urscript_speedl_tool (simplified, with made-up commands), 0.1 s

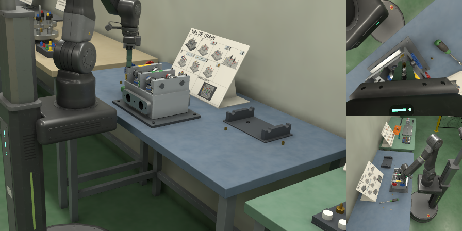R -156 507 1879, 0 100 0, -6 0 100, 9. Base. Camera 695, 2 36 93, 100 -5 0

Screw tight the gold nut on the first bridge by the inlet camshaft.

speedl(in_tool([0.000, 0.000, 0.000, 0.00, 0.00, 2.18]), a=5)
rq_move(240)
set_base([0.000, 0.000, 0.00])
